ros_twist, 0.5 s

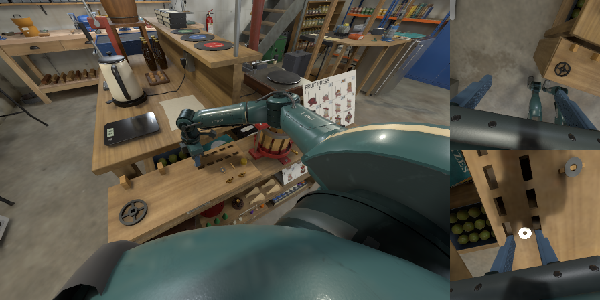R 513 -185 51, 0 0 -100, -99 11 0, 36. L 482 332 408, 0 0 -100, 0 -100 0, 110. Base. Head -35 46. Camera 95 -46 557, 56 -40 -72, -58 -82 0

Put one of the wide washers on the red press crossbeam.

right_twist: {linear: {x: 0.001, y: 0.000, z: -0.036}, angular: {x: 0.00, y: 0.00, z: 0.00}}
right_gripper: {position: 0.000}
left_twist: {linear: {x: 0.000, y: 0.000, z: 0.000}, angular: {x: 0.00, y: 0.00, z: 0.00}}
left_gripper: {position: 0.110}
cmd_vel: {linear: {x: 0.000, y: 0.000}, angular: {z: 0.000}}
head: {pan: 0.00, tilt: 0.00}
